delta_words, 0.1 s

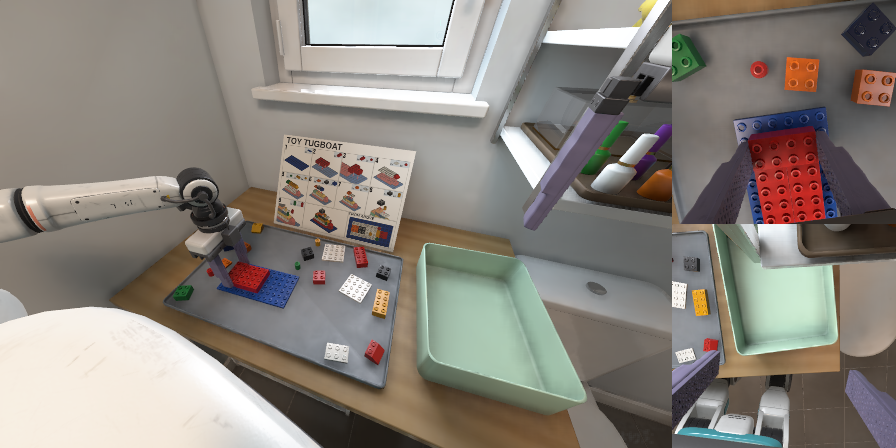R 281 153 161, 0 100 0, 85 0 -52, 128. L -265 480 375, 0 100 1, 28 0 96, 62. Base. Head 31 40. Camera 512, 0 64 77, 100 0 0

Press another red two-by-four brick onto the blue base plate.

R down 1 away 2 tipaway 0 L down 13 tipaway 0 close 12 B500500500
